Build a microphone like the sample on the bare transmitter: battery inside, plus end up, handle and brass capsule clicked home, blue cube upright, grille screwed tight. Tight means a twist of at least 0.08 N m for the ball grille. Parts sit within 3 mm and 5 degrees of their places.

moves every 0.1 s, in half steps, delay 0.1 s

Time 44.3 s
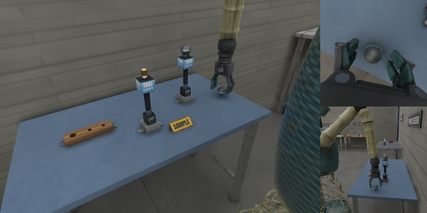C531 R576618480500600500429500570080e576445445

R500520500500492500500
R501508498500496500500
R500502497
hold
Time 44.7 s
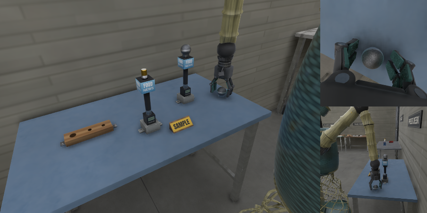C531 R576623480500600500424500565080e577448450

R500498500500500500460
R500498500500500500460
R500500500500500500460
R498500499500500500478
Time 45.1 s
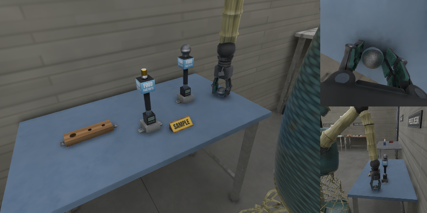C531 R576623480500600500424500565050e577448450

hold
R500500500
hold
hold
R500488500
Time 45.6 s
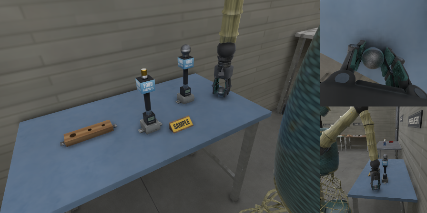C531 R576623480500600500424500565049e577448450

R498472499
R497448495500498500500
R492430491500494500500
R478420479500486500500
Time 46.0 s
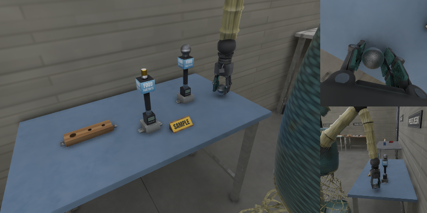C531 R575618480500600500424500565049e577444445

R465422468501478498500
R452422457500472497500
R446420452498468499500
R444420448498466499500
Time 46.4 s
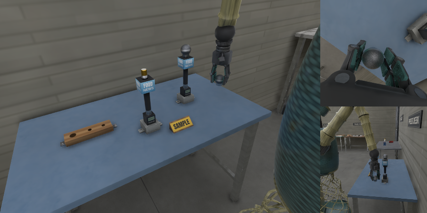C531 R570603475500600501417499555049e573431426

R446422449499464502500
R444422448499464502500
R444422448500466500500
R444422448498466499500
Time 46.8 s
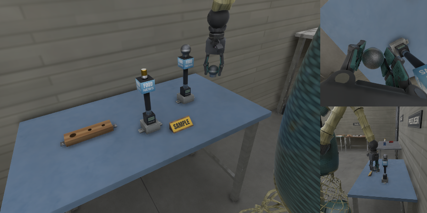C531 R556583463500600501404500529049e573421405

R443420450497466500500
R445420451497466500500
R443422450499464502500
R437428450499464502500
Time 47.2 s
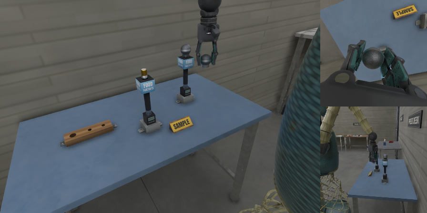C531 R545566452500600500400500504049e577413385

R433436452497466500500
R425450458498466499500
R416462461499464502500
R406478463499464502500
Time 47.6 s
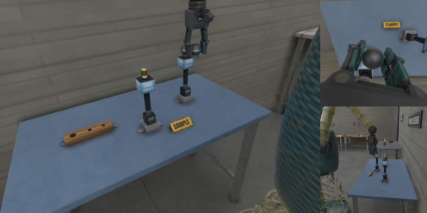C531 R531552442501600500402501478049e581410372

R399490465499464502500e488508527
R395498467499466502500e482512537
R395502469499466502500
R395502467499466502500
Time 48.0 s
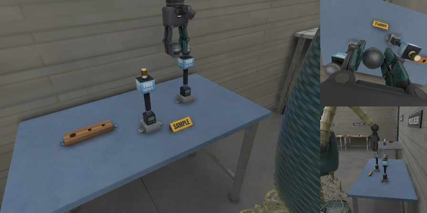C531 R510549435501600500412501453049e578412374

R395500464499464502500e469520547
R398500466499466502500e472522552
R407500474499470502500
R429502479499478502500
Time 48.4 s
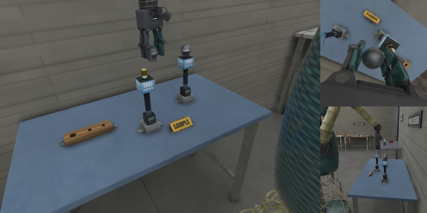C531 R490549428501600500425501434049e570416382

R454500483500484503500
R479500490
hold
hold
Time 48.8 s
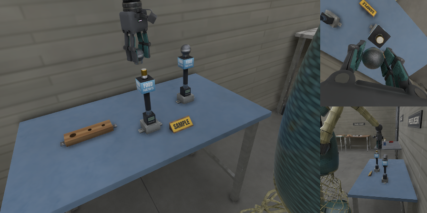C531 R477549424500600500436500424049e565420384

R505500494500484500500
R512502486500470500500
R517502480500464500500
R521504475498464499500
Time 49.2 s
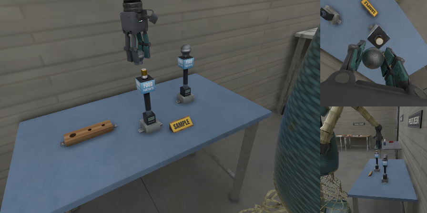C531 R477549423500600500442500419049e567419386

R518506476500464497500
R514506480500464500500
R509506489500464500500
R505508494498462499500
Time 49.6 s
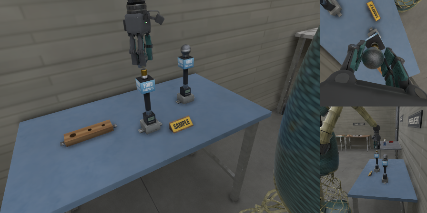C531 R481550419500600500465500406049e571418390

R503516497498464499500
R500522500500464500500
R498522499500464500500
R501522498500464500500
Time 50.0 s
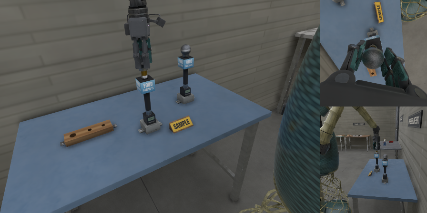C531 R482554418500600500496500400049e572419397

R500522500500464500500
R498522499500466500500
R498518499500478500500
R500512500
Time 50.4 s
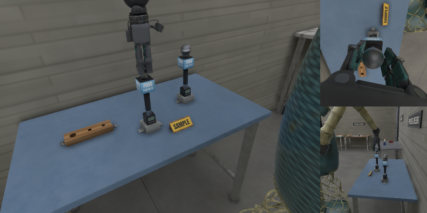C531 R482558418500600500520500402049e571422404

hold
R501504498
hold
hold
